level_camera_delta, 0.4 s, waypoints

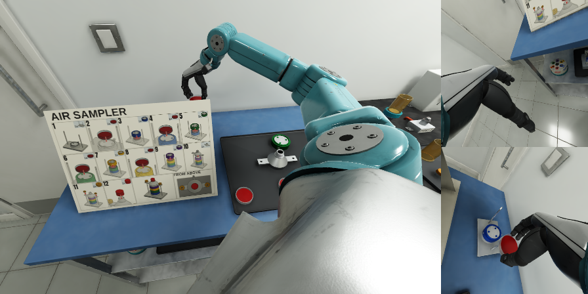R -91 326 575, 0 100 -1, -86 0 51, 49, tips 15 14 125, 21 77 126, 4 77 125. L -353 469 -58, 5 100 -4, 79 -6 -61, 96, tips 15 12 123, 21 -106 124, 4 -106 125. Base. Head -53 46. Camera 1361, 0 72 70, 100 0 0

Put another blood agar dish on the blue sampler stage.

R414512509501500500485t501511499i500493499m500496500 L500500500500500500500 B500500500
